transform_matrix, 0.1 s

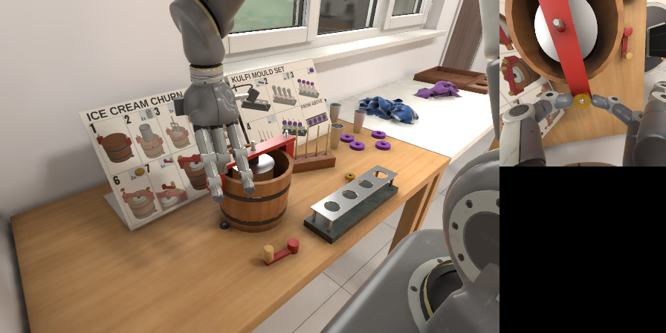R 544 -50 187, 0 0 -100, -94 34 0, 28, tips 0 -28 158, 30 122 159, 0 24 160, -30 124 157. Camera 102 248 503, 63 -57 -52, -67 -74 -1
matrix: -0.337 -0.941 0.002 0.544 -0.941 0.337 -0.003 -0.050 0.002 -0.003 -1.000 0.187; gripper: 0.028; thumb: 0.000 -0.028 0.158; index: 0.030 0.122 0.159; middle: 0.000 0.024 0.160; ring: -0.030 0.124 0.157

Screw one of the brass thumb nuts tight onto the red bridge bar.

matrix: -0.271 -0.963 0.002 0.543 -0.963 0.271 -0.003 -0.050 0.002 -0.002 -1.000 0.187; gripper: 0.026; thumb: 0.000 -0.028 0.157; index: 0.030 0.125 0.157; middle: 0.000 0.021 0.158
